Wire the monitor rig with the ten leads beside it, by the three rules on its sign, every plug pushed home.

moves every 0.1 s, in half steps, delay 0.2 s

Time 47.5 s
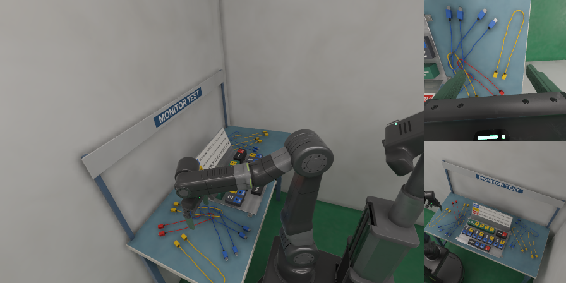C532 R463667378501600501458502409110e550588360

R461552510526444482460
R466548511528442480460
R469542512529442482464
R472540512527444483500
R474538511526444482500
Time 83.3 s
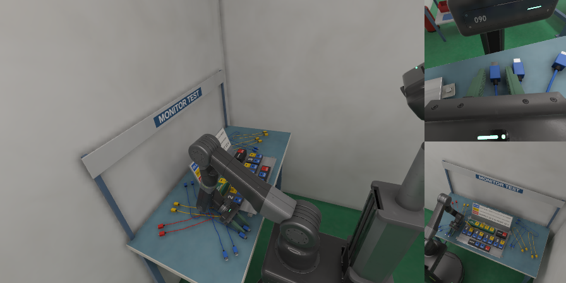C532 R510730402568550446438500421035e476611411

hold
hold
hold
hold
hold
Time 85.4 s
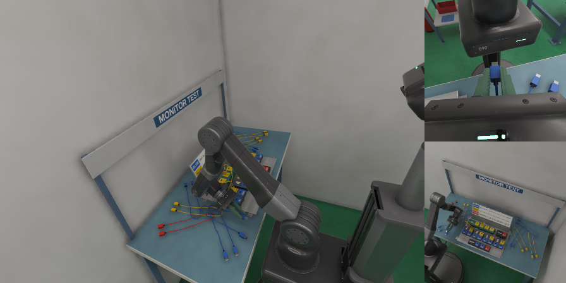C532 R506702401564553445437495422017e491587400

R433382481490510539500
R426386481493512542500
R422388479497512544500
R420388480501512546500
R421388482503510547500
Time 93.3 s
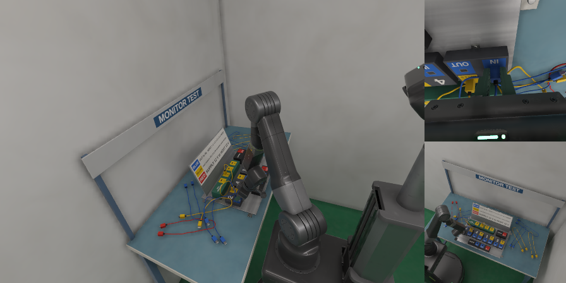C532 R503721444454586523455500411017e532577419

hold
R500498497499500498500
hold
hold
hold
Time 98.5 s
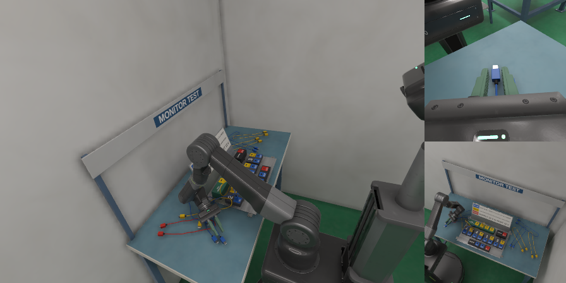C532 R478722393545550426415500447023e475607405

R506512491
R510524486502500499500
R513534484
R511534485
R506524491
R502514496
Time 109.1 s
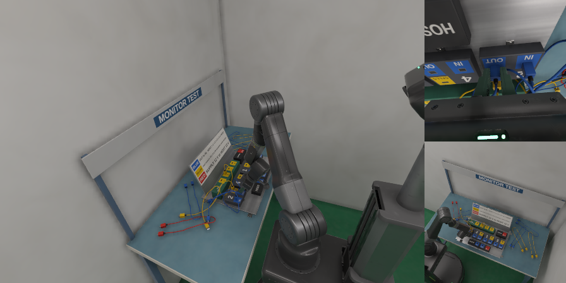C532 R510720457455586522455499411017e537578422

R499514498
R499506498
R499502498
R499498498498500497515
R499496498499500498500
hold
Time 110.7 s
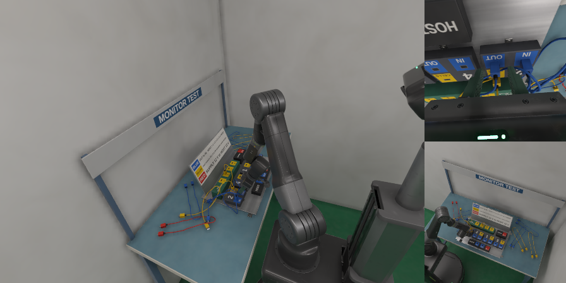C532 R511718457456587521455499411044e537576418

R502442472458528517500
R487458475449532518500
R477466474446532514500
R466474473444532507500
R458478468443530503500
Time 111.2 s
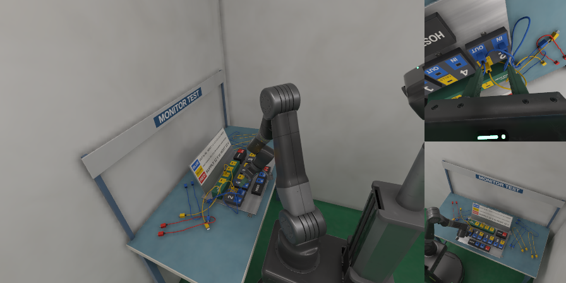C532 R512700450447585504440466427044e543567404

R450484467444530497500
R444486466444530493500
R438490463445528487500
R434496461446528482500
R428500460448526475500
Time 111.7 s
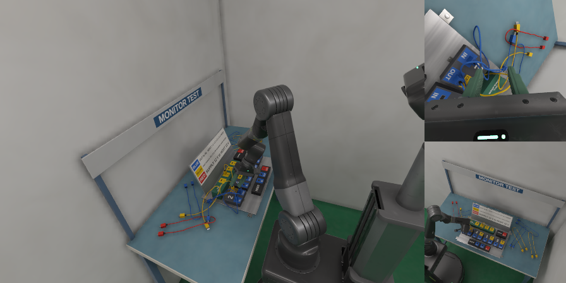C532 R500696442446581476424441472044e538568406

R424504458450526471500
R422512459453526467500
R422522459455526463500
R422536459457524459500
R424550461461522459500
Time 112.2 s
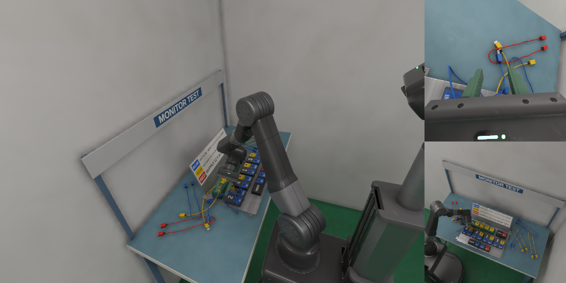C532 R480697432458577451409461516044e524574409

R435568467469518463500
R450580474479514471500
R471572484490508482500
R487552492
R498532497501502502500
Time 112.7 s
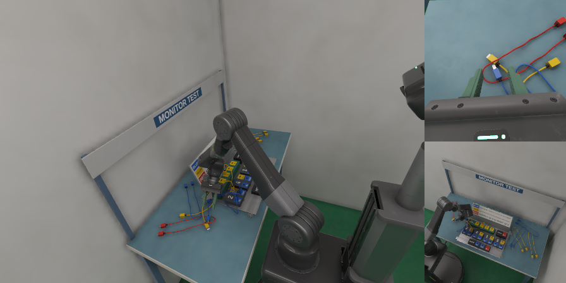C532 R463714423474572436407500537044e503589418

R500518497
R502508499
hold
hold
hold
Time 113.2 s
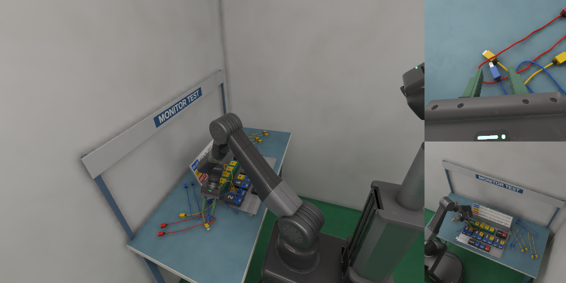C532 R462721423473572436408500538044e498596421

hold
hold
R502498499
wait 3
R502500499500500500488
hold
hold
R500498497
R501504494
R498512490502500499500
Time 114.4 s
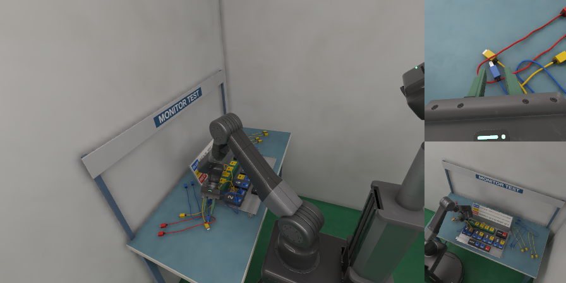C532 R462721423473572436408500538032e498596421

R497524485503502498500
R496534483506502498500
R497534485506502498500
R499522491
R501510494
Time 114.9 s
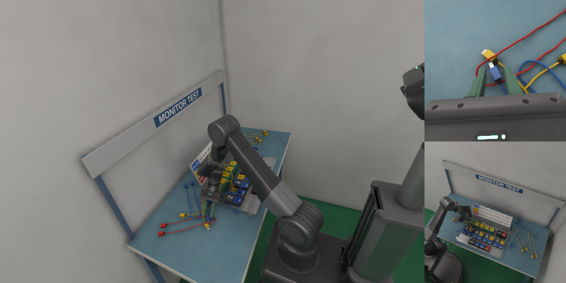C532 R462726421474574438408500539032e496598421

hold
R502500499
R502500499500500500468
hold
hold
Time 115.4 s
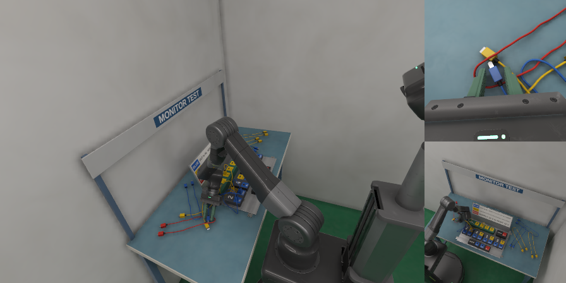C532 R461729420474575439408500540032e494599421

hold
hold
hold
R500486500
R502470499
R500448497
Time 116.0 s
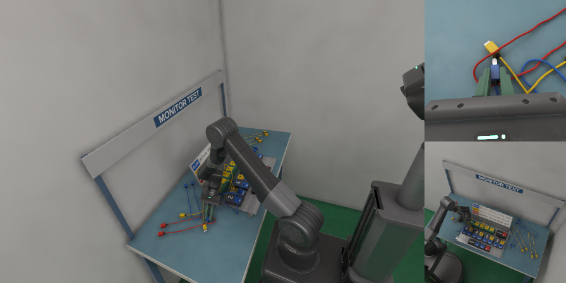C532 R461729420474575439408500539015e494600421

R500430497
R502416499
R502414499
R500416497
R500422497
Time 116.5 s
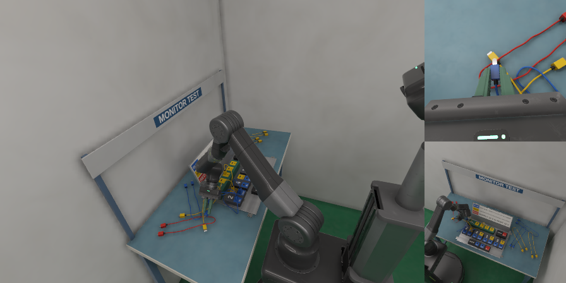C532 R461715420474575439408500540015e500589415

R500440497
R502460499
R502480499
hold
R500500497
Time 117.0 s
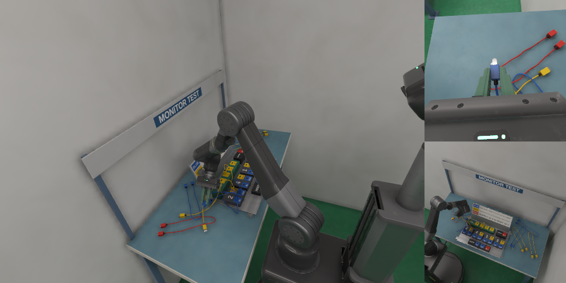C532 R461698420474575439408500540015e508579407

hold
hold
hold
R506478498
R517458503503500498500
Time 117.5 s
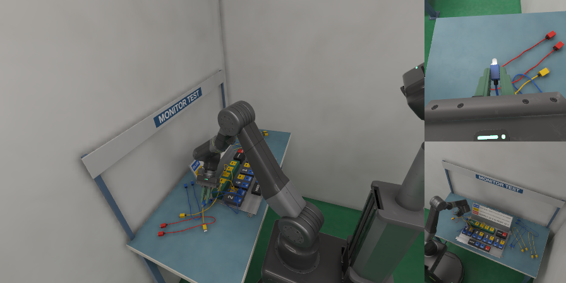C532 R461697420474575439408500539015e508579406

R552448515519500492500
R588452528535500483500
R612468544546502478500
R619488558550502477500
R618502574549500475500
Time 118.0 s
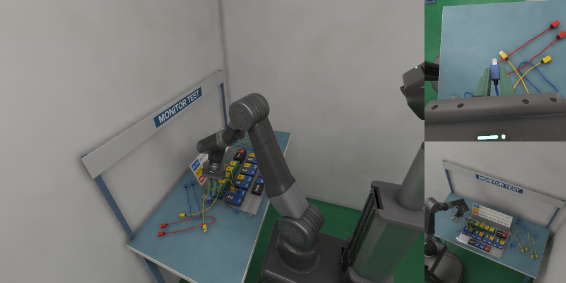C532 R474687424480586452408501540015e518571398

R613506584547500477500
R604510596546500478500
R597510600544500479500
R592512606542502480500
R587512610542502480500
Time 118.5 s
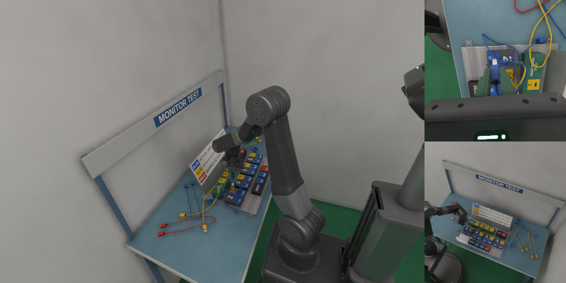C532 R504687446498600492409502541015e531564390

R581512615539500480500
R574512616538500481500
R571512614539502482500
R565512610537502484500
R556512600533500484500
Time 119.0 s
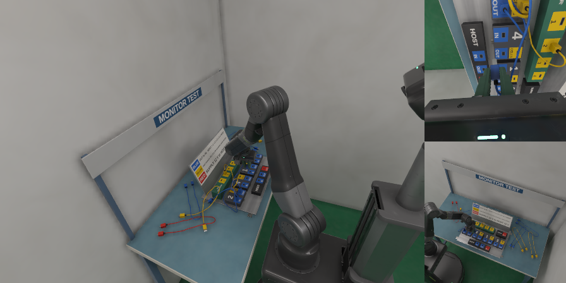C532 R525690476515595526410502543015e532566399

R546512590530500487500
R539512580526500489500
R536512575525500490500
R531514571525500490500
R528518571525500490500
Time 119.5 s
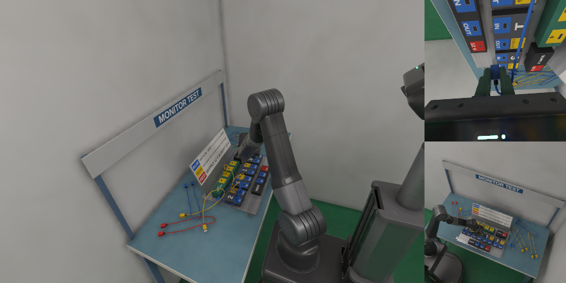C532 R538694500527583550410502544015e534574414

R527528576522500489500
R523540582520500491500
R512560572513500494500
R499572554
R495564531
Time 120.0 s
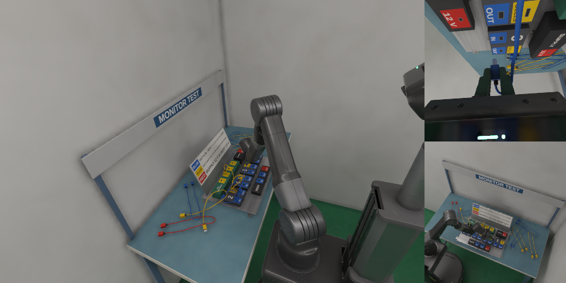C532 R545700519533570563411502545015e539585431

R495544511
R498524501
R500512497
R500504497
hold
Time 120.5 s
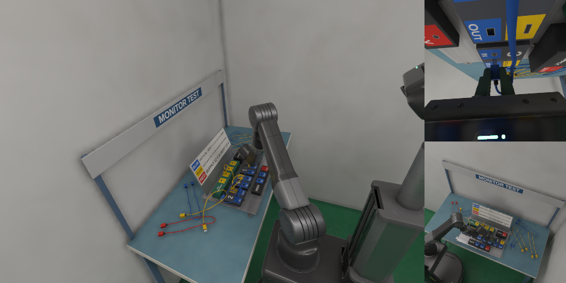C532 R544715527534568565411502545015e538598443

hold
R500502497
R500504497
R500508497
R500510497
R500512497
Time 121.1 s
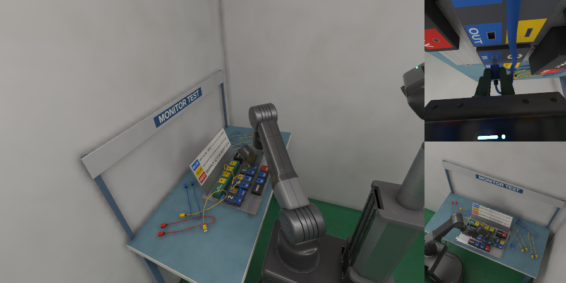C532 R544716527534568565411502545015e538599444

R499512498
R500508497
R500506497
hold
hold
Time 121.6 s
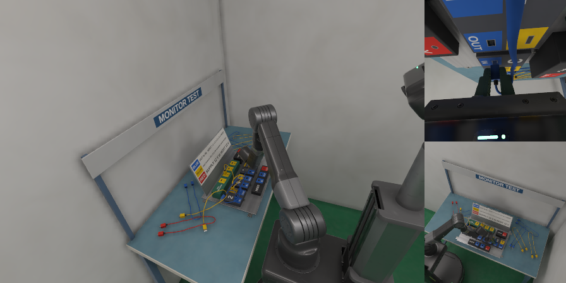C532 R544719527534568565411502545015e538600445

R500514497
R500522497
R500524497
R500530497
R500528497
hold
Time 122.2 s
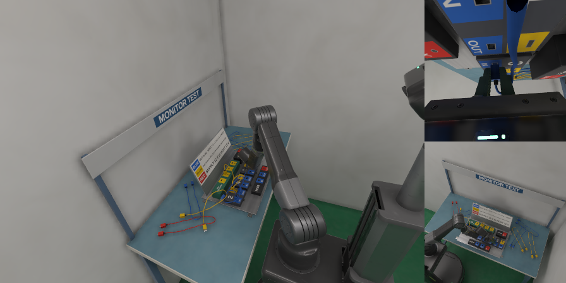C532 R544720527535567566411501545015e538602446

hold
R500514497
R500508497
R500502497
R500498497497500502517
hold
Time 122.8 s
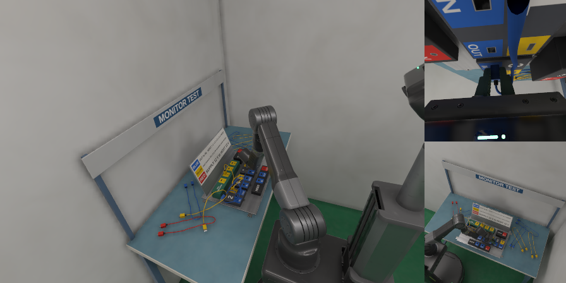C532 R544721527534567566411501545015e538602447

hold
hold
hold
hold
hold
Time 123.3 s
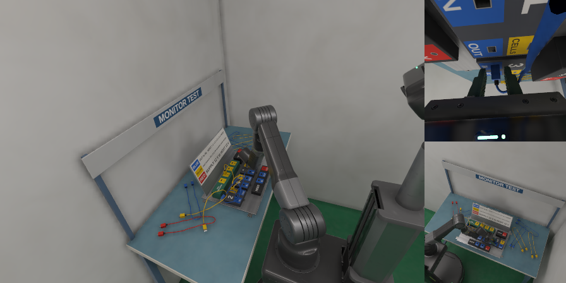C532 R544721527534568565411501545032e539602446

hold
R496490491
R491476480500500500503
R482454461
R476436448497504500500
R479444453492514503500
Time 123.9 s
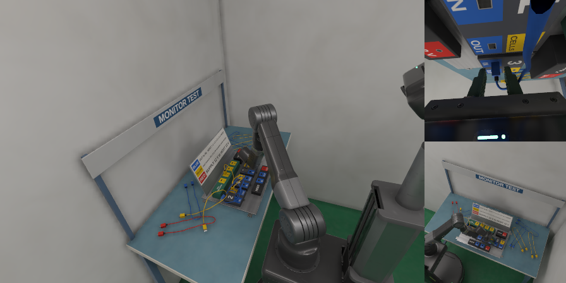C532 R543718524534568565411501545032e538599444

R485462464488520504500
R488476472486522505500
R485478472485524506500
R481480467481524508500
R476480463478526511500
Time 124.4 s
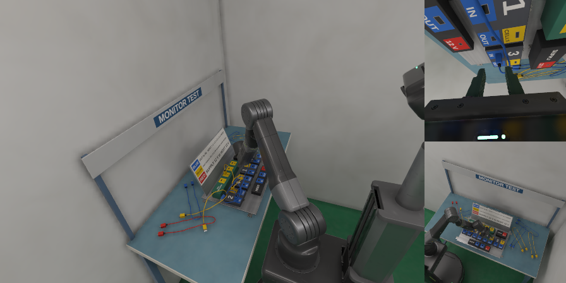C532 R538706514540575553418503557035e530589433

R470482457473528514500
R461482452471528518500
R447482442466530524500
R434482431460532530500
R416482422458532537500
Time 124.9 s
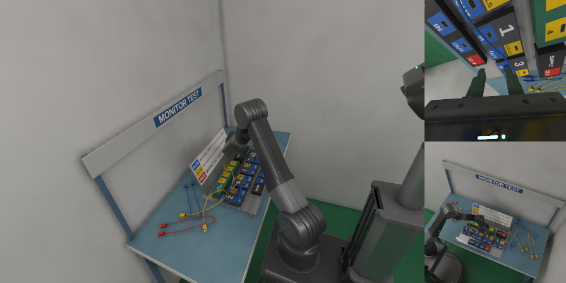C532 R529702504539589525433508574035e523585426

R403484414458530542500
R392486409463528545500
R388488410466528549500
R385490410471526550500
R385494412476524549500
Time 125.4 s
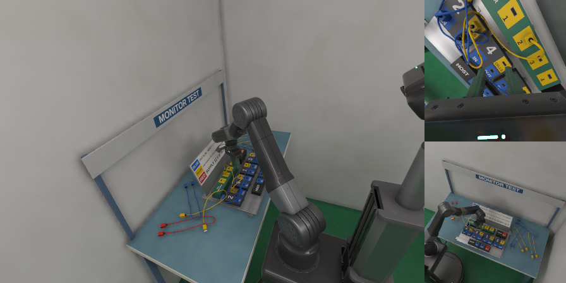C532 R505698483505599485450515585035e521583422

R383498414480524548500
R385500417485524548500
R386502418489524547500
R388506420491526546500
R389514422494528543500
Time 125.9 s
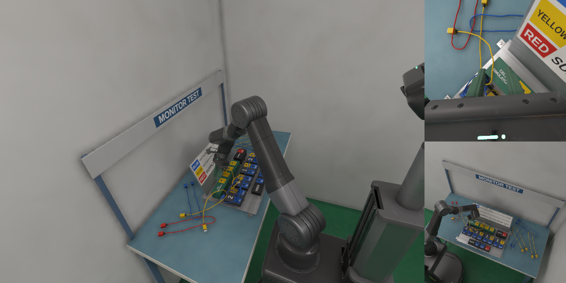C532 R476697462463588471460513591035e520579416

R394520425497528541500
R404524433499526537500
R415528442501526533500
R428534450502524528500
R437542456502522523500
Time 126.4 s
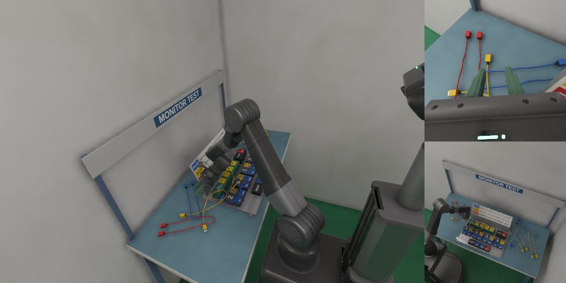C532 R447701443427566481479505598035e514580413

R446554462503518518500
R457564467502514510500
R473562475
R490552485500502503500
R497536492
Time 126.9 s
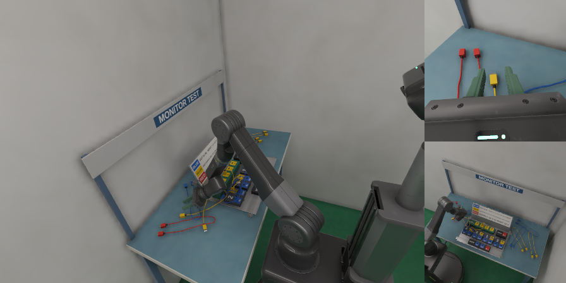C532 R429715431414551497497499600035e501592418

R499522496
hold
R503502498
hold
hold
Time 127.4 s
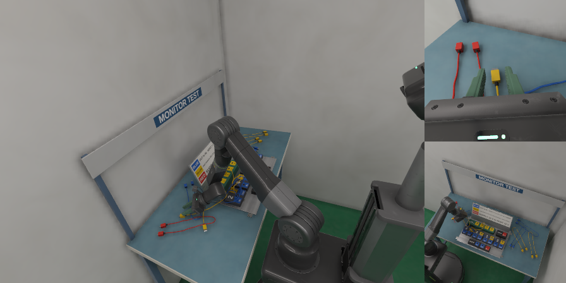C532 R428722430413550497497500600035e496600423

R495508496500498500500
R488518496500496500500
R486530498500492500500
R488534496500492500500
R492528499500494500500
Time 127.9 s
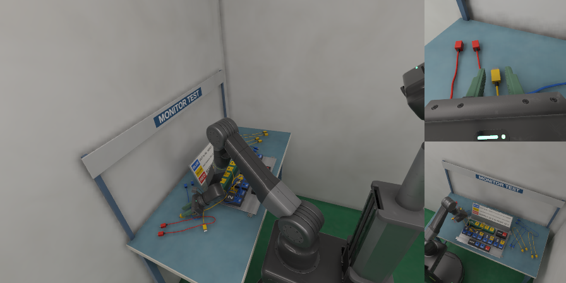C532 R426724430414550495495500600035e494602423

R496516498
R500506497
hold
hold
R500500500500500500465
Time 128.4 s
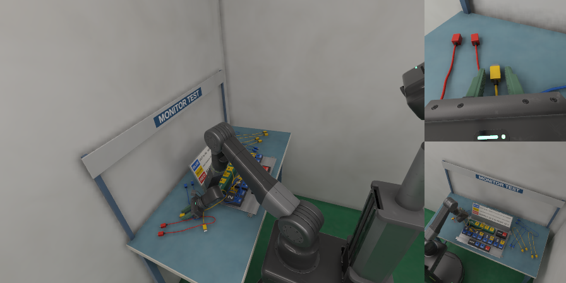C532 R424730430414550492491500600035e491607426

hold
R502498499
hold
hold
hold
hold
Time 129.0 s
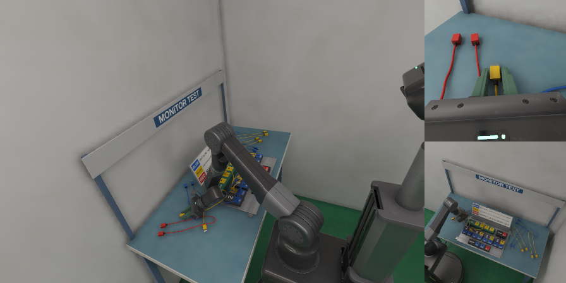C532 R424730430414550492491500600017e491607426

hold
R500480497
R500454497
R504416495
R508384490502498499500
R511364485509494499500
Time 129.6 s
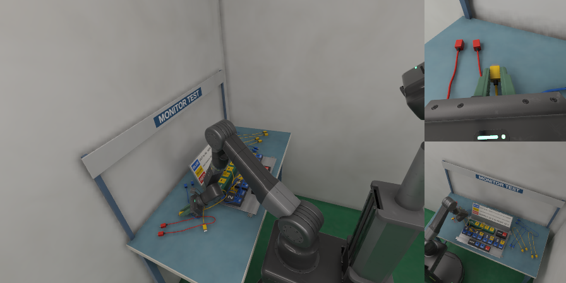C532 R424724430414550492491500600017e493604424

R514362478519488496500
R516364471528480495500
R522366465533476494500
R528370460538472495500
R531372457544468493500
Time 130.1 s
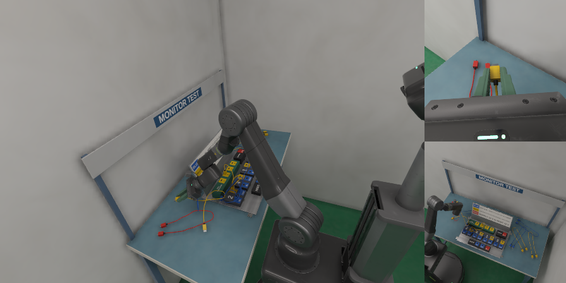C532 R428688425416554491480485597017e509576402

R531372454547464491500
R533372453549464490500
R534372454550462492500
R532372455550460492500
R530372459549460490500
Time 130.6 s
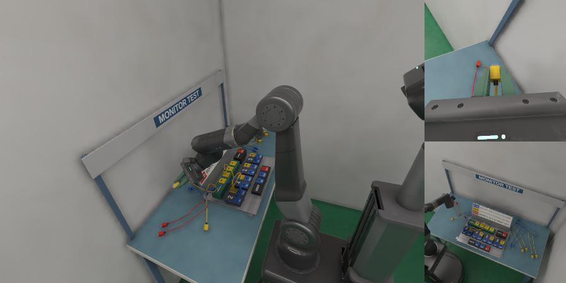C532 R436654413423563491451451572017e535559373

R526370467549460490500
R520370473546462489500
R517374479542464490500
R512390486536468492500
R509406491530474494500
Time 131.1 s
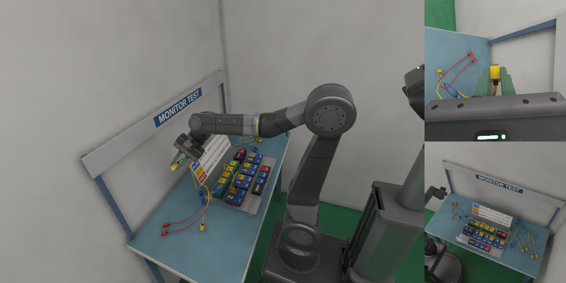C532 R443623405431572494429435529017e558557358

R504426495521482495500
R502440496517486496500
R502454499512488496500
R500464500508492497500
R500472500506494498500
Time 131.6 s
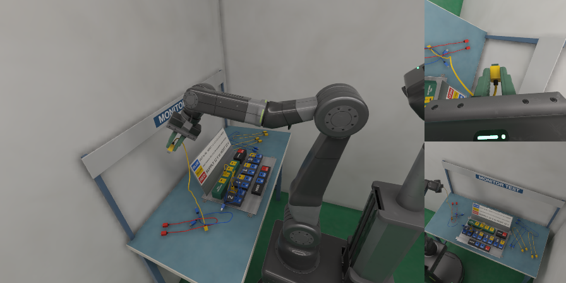C532 R445598402437578499423437495017e563557357

R500474500506494498500
R502480499504494499500
R500486500504496499500
hold
R500498500
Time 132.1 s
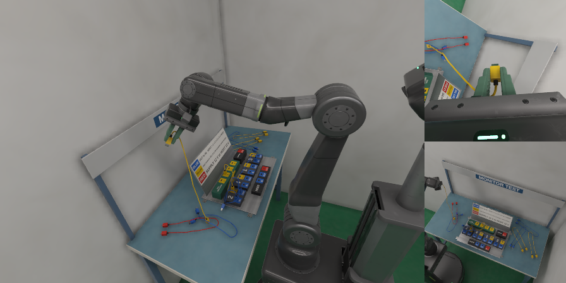C532 R445592402438579500422439487017e562557357

hold
hold
hold
hold
R501500502
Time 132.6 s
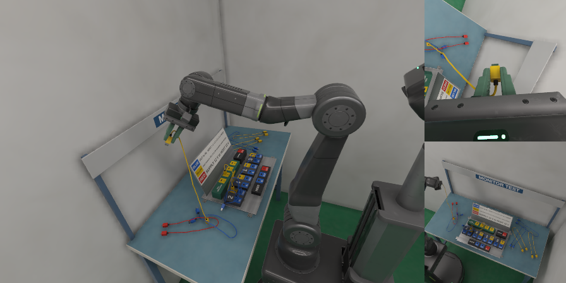C532 R445591402438579500422439486017e562557357

hold
hold
hold
R502516503502498499500
R505536511508494497500
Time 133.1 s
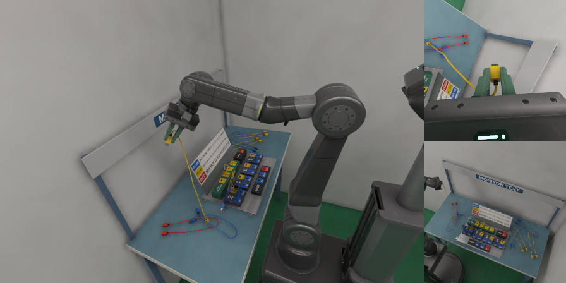C532 R445591403438579500422439486017e562557357

R514568527515486497500
R523592543520480493500
R534602562523478491500
R541600579526478492500
R548592589524478493500
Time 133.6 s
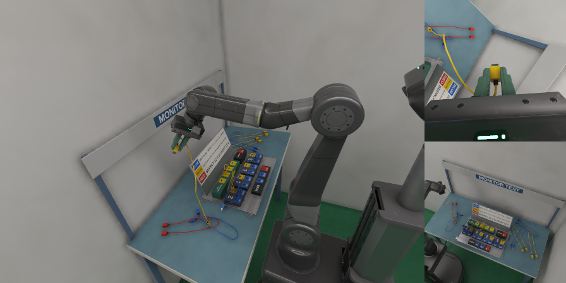C532 R449607409441581502422444470017e562557357

R551584594523478491500
R555578599523478491500
R557576599523478491500
R559574598523480491500
R560576595524480488500
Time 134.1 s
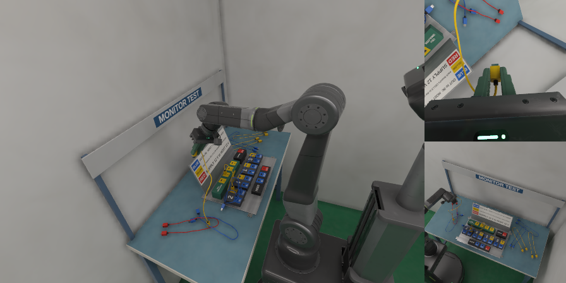C532 R462631434445583508428458444017e554557361

R559578595524478488500
R560580592522478489500
R559584588524478488500
R556590583524476488500
R547600574525474487500
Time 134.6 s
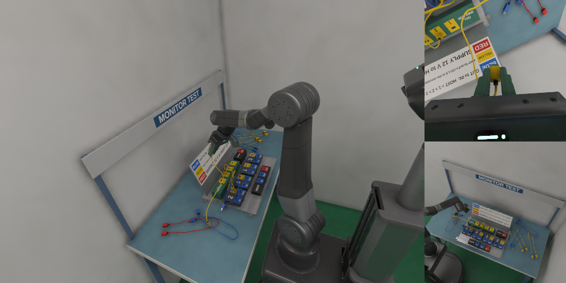C532 R476650457450586514437476426017e544558374

R539608566525476487500
R520618549519482492500
R501624533511490495500
R487626519
R481620511
